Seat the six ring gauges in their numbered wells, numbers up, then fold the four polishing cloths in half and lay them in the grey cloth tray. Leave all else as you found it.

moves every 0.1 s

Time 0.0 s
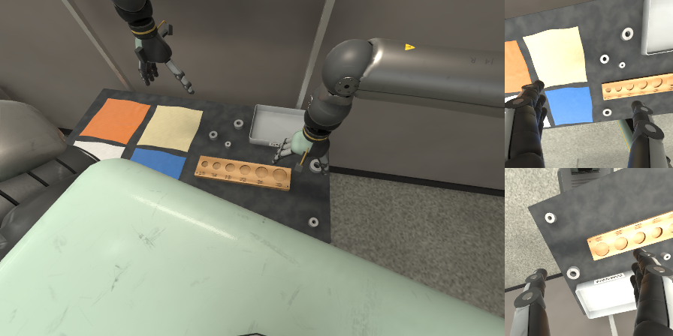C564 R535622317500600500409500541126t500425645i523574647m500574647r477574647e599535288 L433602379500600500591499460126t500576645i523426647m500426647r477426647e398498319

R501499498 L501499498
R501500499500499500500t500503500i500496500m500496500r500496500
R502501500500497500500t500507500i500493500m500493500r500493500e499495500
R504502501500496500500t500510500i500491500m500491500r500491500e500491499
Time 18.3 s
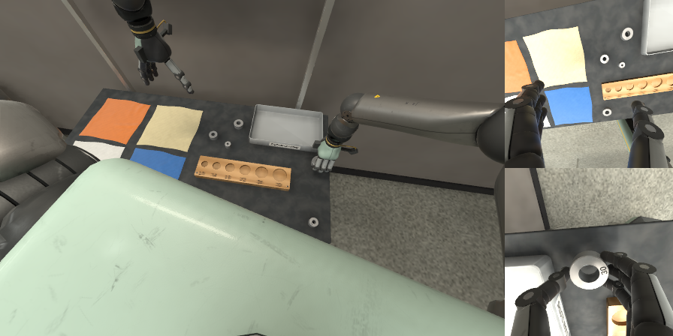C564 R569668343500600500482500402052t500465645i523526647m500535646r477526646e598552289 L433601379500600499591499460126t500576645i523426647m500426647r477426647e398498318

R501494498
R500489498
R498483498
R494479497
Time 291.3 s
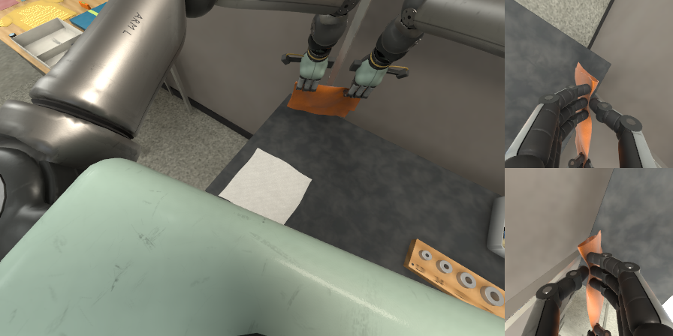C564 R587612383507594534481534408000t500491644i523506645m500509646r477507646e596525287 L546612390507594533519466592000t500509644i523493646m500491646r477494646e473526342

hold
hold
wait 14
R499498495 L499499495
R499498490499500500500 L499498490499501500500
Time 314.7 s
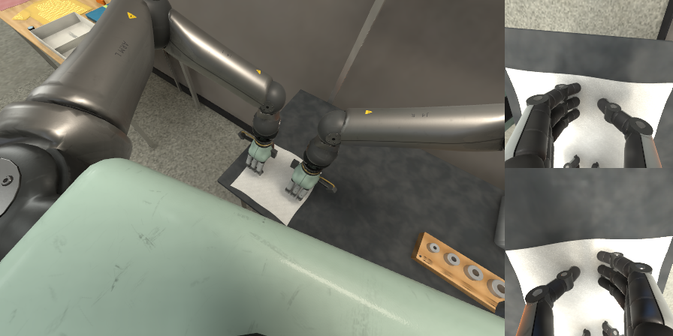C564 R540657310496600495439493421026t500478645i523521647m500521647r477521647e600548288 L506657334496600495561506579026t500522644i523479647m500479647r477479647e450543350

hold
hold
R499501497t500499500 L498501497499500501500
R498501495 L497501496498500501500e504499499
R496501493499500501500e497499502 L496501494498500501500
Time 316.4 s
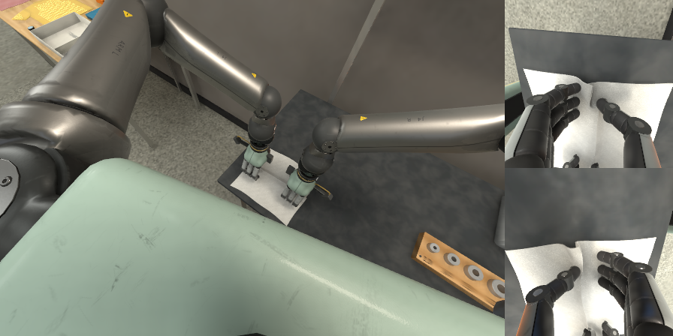C564 R535657305495600495439493421025t500478645i523521647m500521647r477521647e599548289 L501657328495600493561509579024t500520645i523479647m500479647r477479647e448542350

Rt500503499 Lt500498499
hold
R500500498499500500500t500502499 Lt500499500
R500499498 L499497498t500501500
R500498498t500500499 L499493499
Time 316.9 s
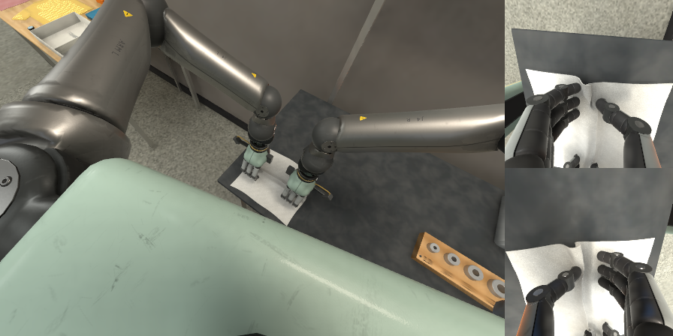C564 R535657305495600494439492421023t500480644i523521647m500521647r477521647e599548289 L501656328494600493561509579023t500520644i523479647m500479647r477479647e448542350

R500496499t500499500 L501488500t500502501
R501495500t500498501 L504486500499500500500t500503501
R502496502t500497501 L510489500499500501500
R503498503 L515494499499500501500
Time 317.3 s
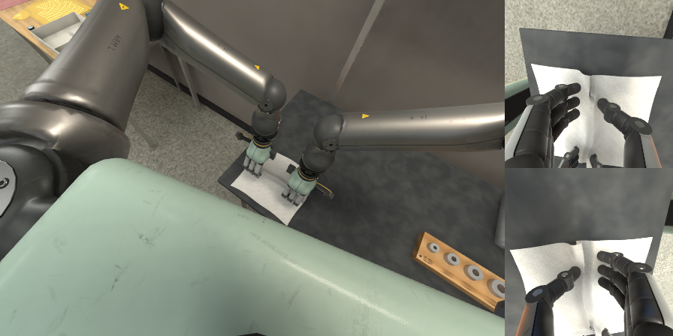C564 R536656305495600494439492421025t500478645i523521647m500521647r477521647e600547289 L504652329493599492561511579026t500522645i523479647m500479647r477479647e449539350

R504500504 L516501498499500501500
R503502503501500500500 L513506498499500501500
R501503501 L507509498
R500503499 L502510499
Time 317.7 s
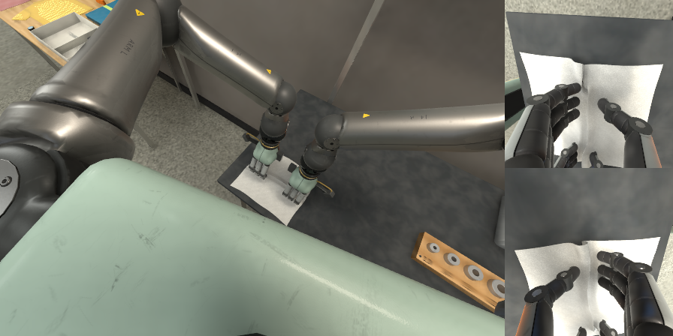C564 R537657307495600495439493421026t500477645i523521647m500521647r477521647e599547289 L508655328492599490561513578026t500522645i523479647m500479647r477479647e455541349

R500502499 L499509499
R500501499 L499506499
hold
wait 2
R500501500 L500501500
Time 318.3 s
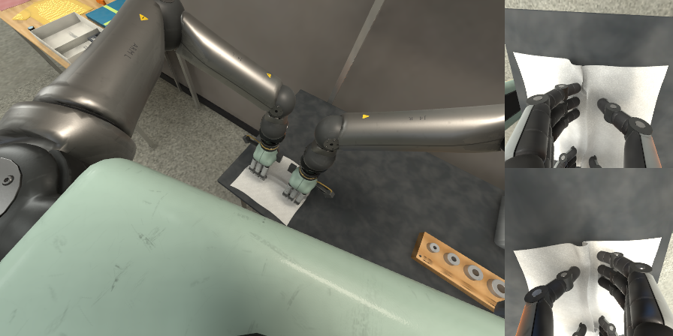C564 R537657307495600495439493421026t500478645i523521647m500521647r477521647e600548289 L509657328493599491561512578026t500522645i523479647m500479647r477479647e455543349

R501501501500500499500 L501501501501500499500t500502500
R502500502t500499501 L502501501502500498500
R502500503501500500500t500498501 L502501502502500498500
R502500502501500500500 L502501502502500499500t500503501i500500499
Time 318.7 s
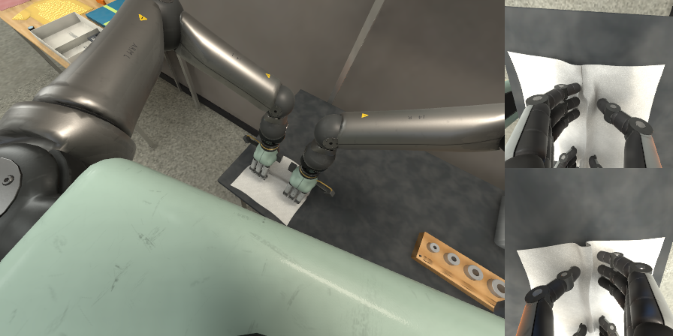C564 R538657308496600495439494421025t500478645i523521647m500521647r477521647e600548289 L510657329495600493561509579025t500522644i523479647m500479647r477479647e455543349

R502500501 L501501502502500499500t500503501
hold
L500500500t500505502
Rt500498501
Rt500497501 Lt500506502
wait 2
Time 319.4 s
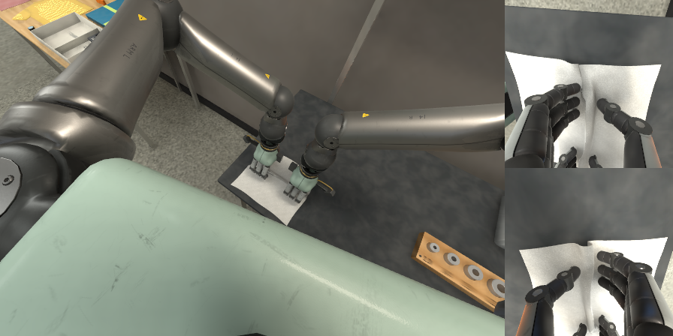C564 R538657308496600496439494421025t500478645i523521647m500521647r477521647e600548289 L510657330496600494561507579025t500521644i523479646m500479647r477479647e455543350

Lt500486499i500507501m500509499r500509500
Rt500497501
Lt500486498i500508500m500509499r500509499
Rt500496501 Li500510499m500510499r500509498
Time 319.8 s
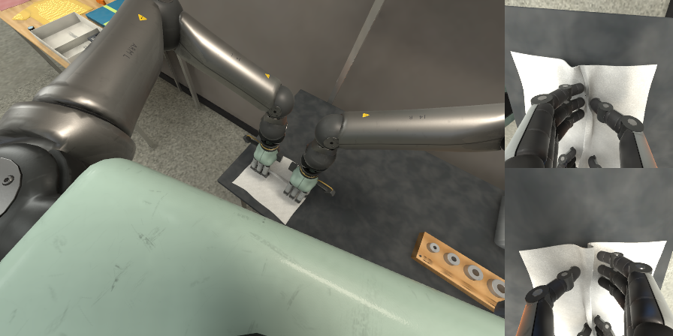C564 R538657308496600496439494421025t500478645i523521647m500521647r477521647e600548289 L510657330496600494561507579004t500509644i523485647m500487646r477488647e455543349

Li500510498m500509498
Lt500498500
hold
hold
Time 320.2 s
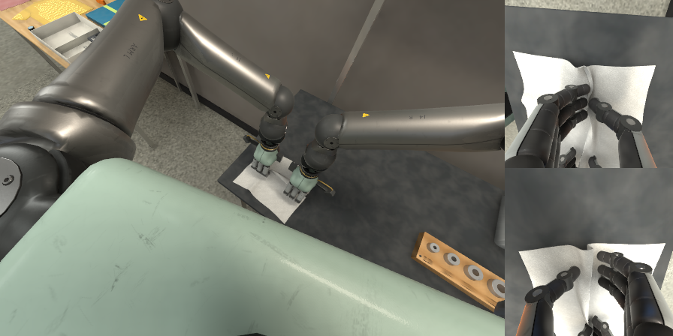C564 R538657308496600496439494421026t500477645i523521647m500521647r477521647e600548289 L510657330496600494561507579000t500509644i523493645m500491646r477492646e455543349

Rt500496501
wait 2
Rt500501500i500492500m500490499r500491500
Rt500514499
Ri500492500m500490499r500491499
R500500499500500500500i500490499m500490498r500491498
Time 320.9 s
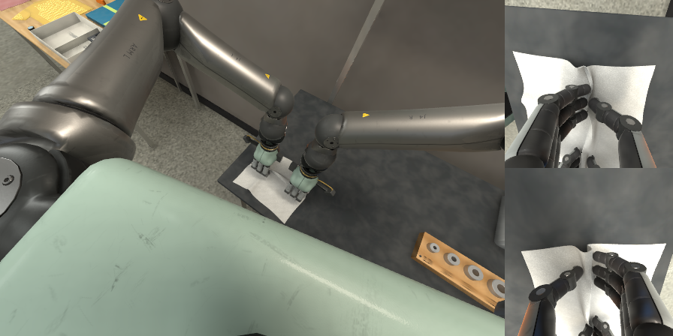C564 R538657308496600496439495421009t500485645i523514647m500512646r477513647e600548289 L510657330496600494561507579000t500509644i523494645m500491646r477492646e455543349

Rt500508499
Rt500505499
hold
hold
hold
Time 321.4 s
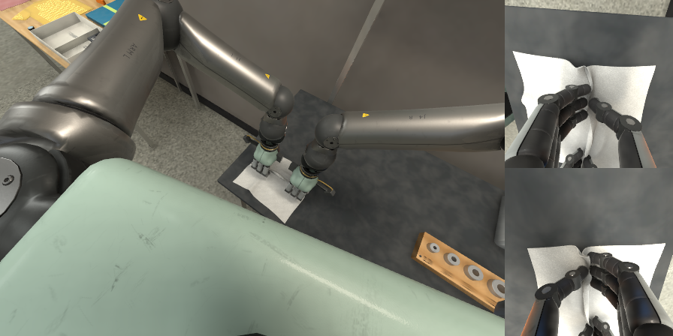C564 R538657308497600496439495421001t500490644i523507646m500508646r477508646e600548289 L510657330496600494561507579000t500509644i523494645m500491646r477492646e455543349

R500497498 L500497499
R500493498 L500493499
R500490499 L500490499
R500488499 L500487499
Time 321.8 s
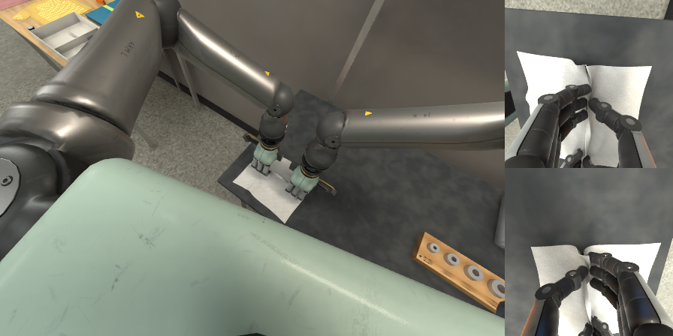C564 R538655308496600496439495421000t500490644i523506646m500508646r477507646e600546288 L510655330496600494561507579000t500508644i523494645m500491646r477493646e454542349

R499485499 L500485499
R499483499 L500483499e500486499
R500480499 L499480499e497486499
R500478499 L499478498e495486499
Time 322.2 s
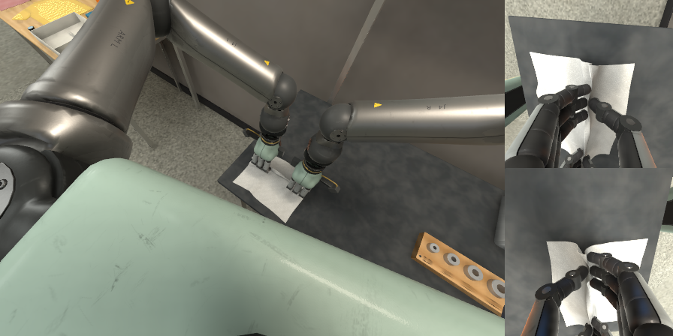C564 R538648308496600496439495421000t500490644i523506646m500508646r477507646e601542287 L510648330496600494561507579000t500509644i523494645m500491646r477494645e453536349

R500476499 L500476499
R500473499 L500473499
R500471499e502479496 L501471499
R501469500 L501468500
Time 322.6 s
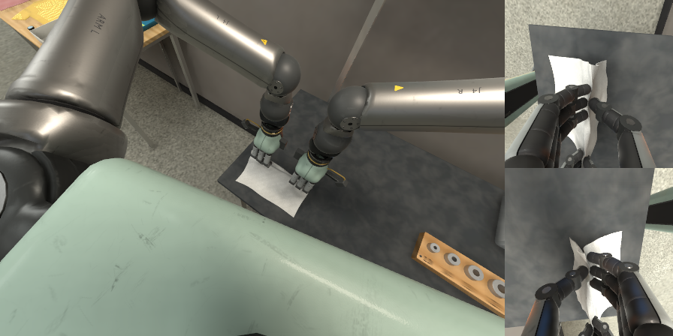C564 R538636308496600496439495421000t500490644i523506646m500508646r477507646e602533286 L510636330496600495561507579000t500509644i523494645m500491646r477494645e450529348

R503467504501499499500 L503466502501499500500
R507467508502498499500 L505466505502498499500
R513468514502496499500e501467489 L510469510503496499500
R519472521503495498500e499466489 L515472516503495499500
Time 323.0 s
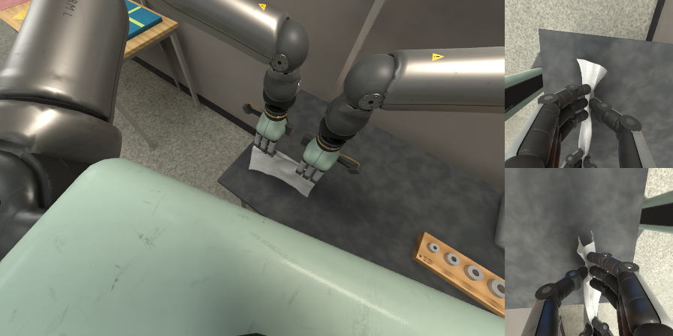C564 R542622312498600498441497419000t500490644i523506646m500508646r477507645e604522282 L513622333497600497558504581000t500509644i523494645m500491646r477494645e448521346

R523480527504494498500e501479491 L519480520504495498500
R526487530504495498500 L522487523504495498500
R527492532504495498500 L524492525504495498500
R527495532504495498500 L524494526504494498500
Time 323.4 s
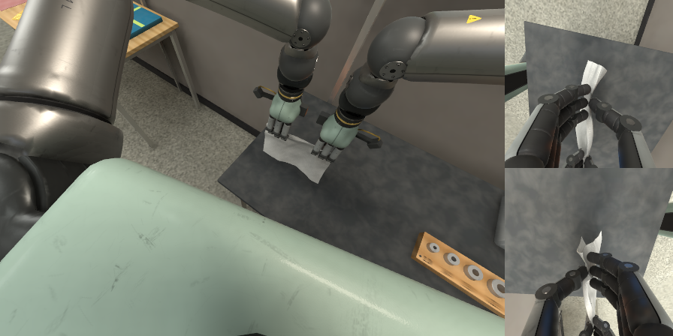C564 R553615326501600504448504415000t500490644i523506646m500508646r477507645e605516279 L522615343500600502552498585000t500509644i523494645m500491646r477494645e453518345

R527495531504495498500 L523495525504494498500e520498497
R526494531504494498500 L523495525505495498500
R526495531504494498500 L523494525505495498500
R527496532504495498500 L523495525505495498500
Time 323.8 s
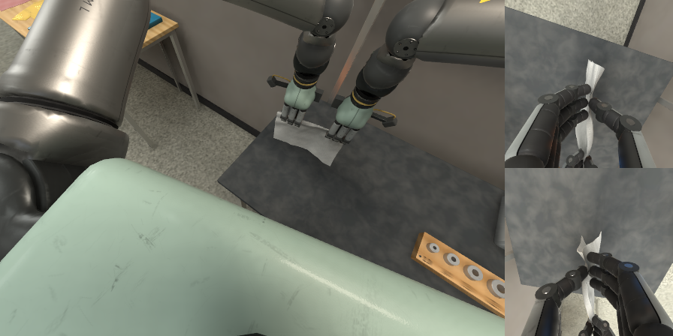C564 R565614340503600509456509411000t500490644i523506646m500508646r477507645e605515278 L533614355502600508544492589000t500509644i523494645m500491646r477494645e462517343

R527496532505495498500 L524495525505495498500
R526495532505495498500 L524496525504494498500
R526495532504495498500 L523495525504494497500
R526495532504495498500 L523495525505495497500
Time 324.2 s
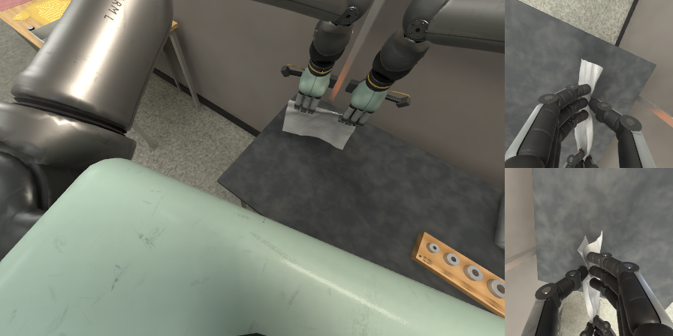C564 R577612355504599515463516408000t500490644i523506646m500508646r477507645e603516279 L544612367504599514536485592000t500509644i523494645m500491646r477494645e471519341

R525495531505495498500 L523495524505495498500
R524495530505495498500 L523495523504495498500
R522496527504495498500 L521495521504495498500
R519496523503496498500 L517496518504496498500
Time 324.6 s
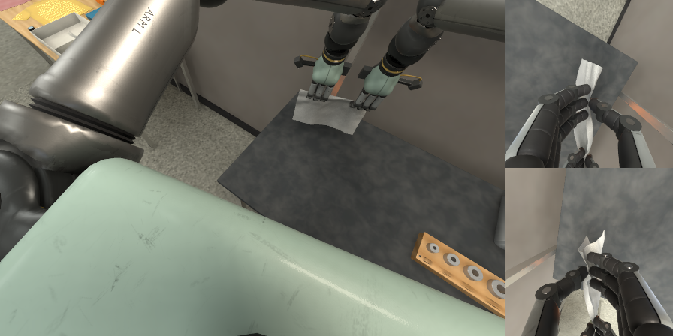C564 R589610368506598521471522407000t500490644i523506646m500508646r477507645e600518282 L554610377505598521528479594000t500509644i523494645m500491646r477494645e483521337

R515496520503497499500 L514496515503497498500
R512496516503497499500 L511496512503497499500
R509497511 L508497509
R506498507501499499500 L506498505502499499500
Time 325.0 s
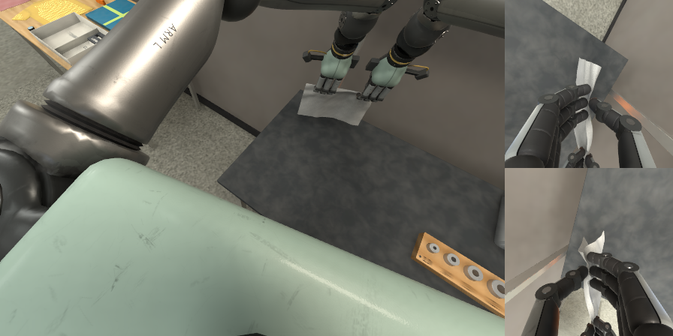C564 R595609376506597524476525406000t500490644i523506646m500508646r477507645e598520285 L560609383506597524524475594000t500509644i523494645m500491646r477494645e490524333

R503499503501499499500 L502499502
L499499500
R498499499
hold
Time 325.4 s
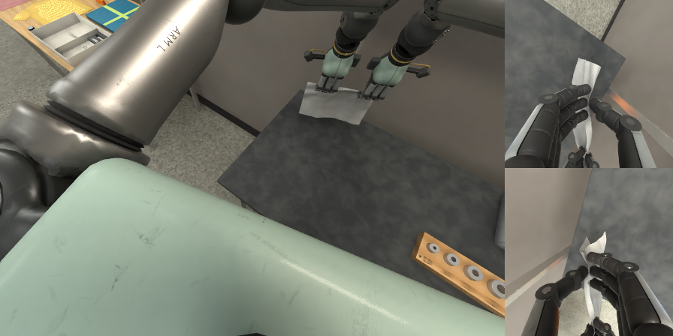C564 R596609377506597525477526406000t500490644i523506646m500508646r477507645e597520285 L561609384506597525524474594000t500509644i523494645m500491646r477494645e491524333

hold
hold
hold
hold
R498499498 L496500499
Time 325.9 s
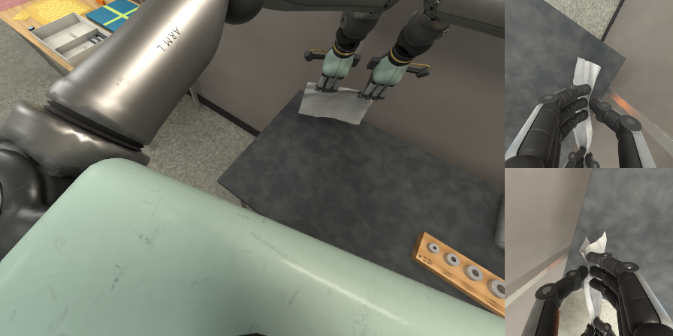C564 R596609377506597525477526406000t500490644i523506646m500508646r477507645e597520285 L561609384506597525524474594000t500509644i523494645m500491646r477494645e491524333

hold
R498499499
hold
hold
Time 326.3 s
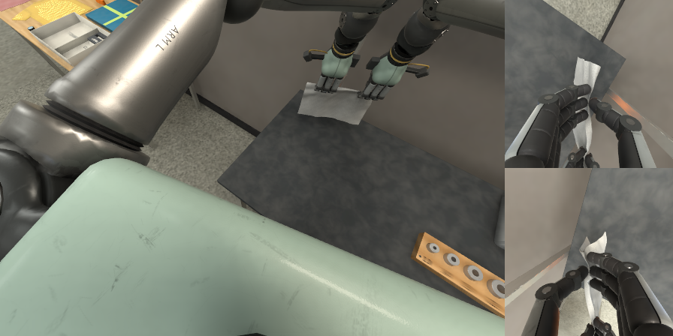C564 R596609377506597525477526406000t500490644i523506646m500508646r477507645e597520285 L560609384506597525524474594000t500509644i523494645m500491646r477494645e490524333

hold
hold
hold
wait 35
B500498499
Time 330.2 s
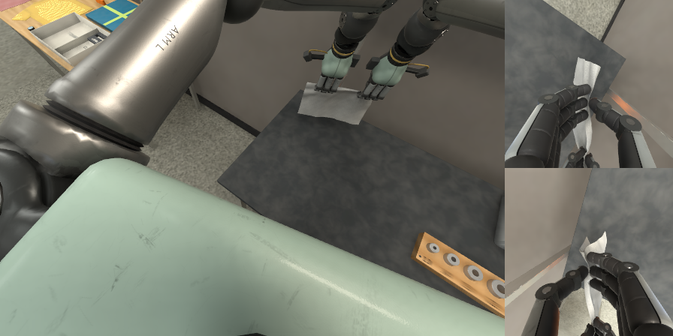C564 R596609377506597525477526406000t500490644i523506646m500508646r477507645e597520285 L560609384506597525524474594000t500509644i523494645m500491646r477494645e490524333

B501493497
B502486494
B503478491
B504471488
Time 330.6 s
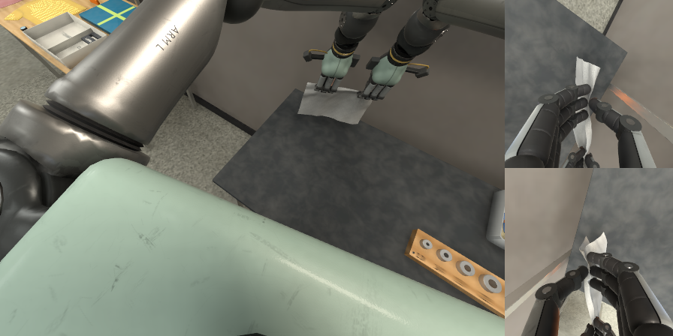C564 R596609377507597525477526406000t500490644i523506646m500508646r477507645e598520285 L561609384507597525524474594000t500509644i523494645m500491646r477494645e492524333

B505464484
L501499497 B505458481
B505452479
B506447477
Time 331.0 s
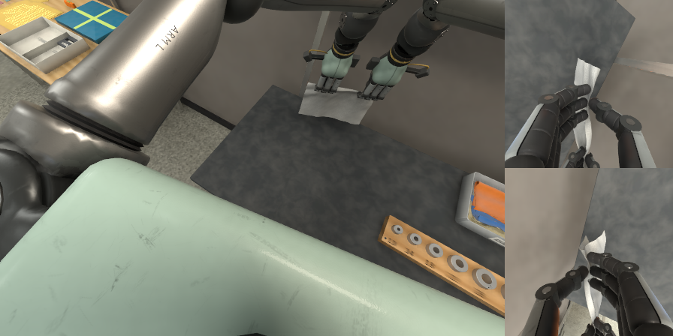C564 R596609377507597525477526406000t500490644i523506646m500508646r477507645e598520285 L561609384506597525524474594000t500509644i523494645m500491646r477494645e491524333

B507443475
B507440473
B507436471
B508434471
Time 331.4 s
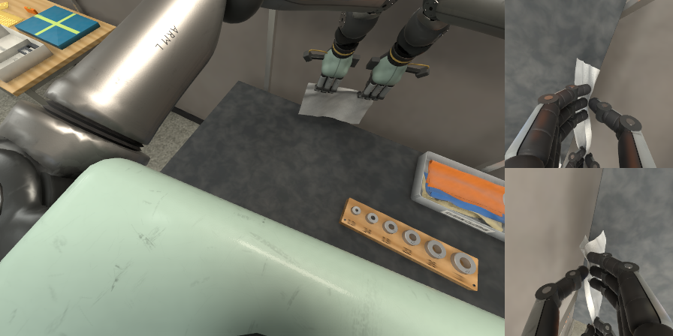C564 R596609377507597525477526406000t500490644i523506646m500508646r477507645e598520285 L561609384506597525524474594000t500509644i523494645m500491646r477494645e491524333

B508433471
B508433470
B507432470
B507434471
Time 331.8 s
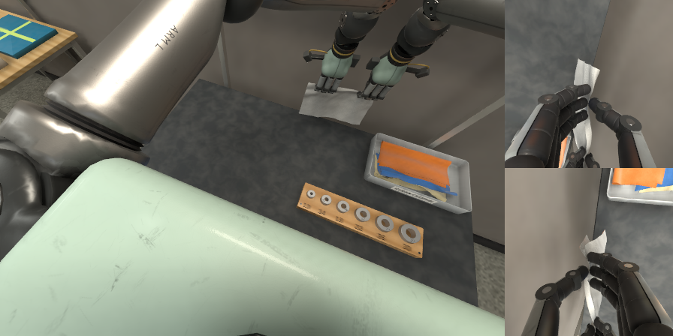C564 R596609377506597525477526406000t500490644i523506646m500508646r477507645e597520285 L560609384506597525524474594000t500509644i523494645m500491646r477494645e490524333

B507436472
B507439472
B507443475
B506447477
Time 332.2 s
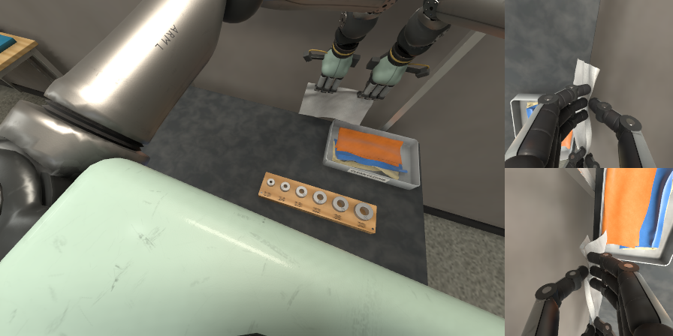C564 R595609377506597525477526406000t500490644i523506646m500508646r477507645e596520286 L560609384506597525524474594000t500509644i523494645m500491646r477494645e489524333

B506452479
B505458481
B505464484
B504471487
